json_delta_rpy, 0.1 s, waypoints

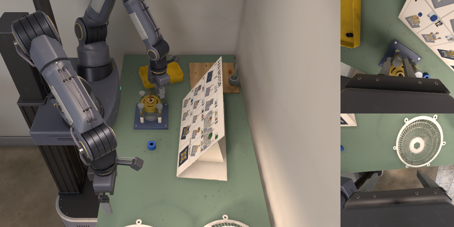R 231 -542 256, 0 0 -100, 0 -100 0, 110. L 352 18 114, 0 0 -100, 49 -87 0, 33. Base. Camera 402 -1026 1086, 0 69 -73, 100 0 0

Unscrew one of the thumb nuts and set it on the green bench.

{"right": {"position": {"x": 0.1, "y": 0.6, "z": 0.2}, "rotation": {"roll": -0.1, "pitch": 0.0, "yaw": 0.0}}, "left": {"position": {"x": 0.1, "y": -0.2, "z": -0.2}, "rotation": {"roll": 0.0, "pitch": 0.1, "yaw": -17.4}, "grip": 0.31}, "base": {"forward": 0.8, "left": -0.5, "turn_left": 0.0}}
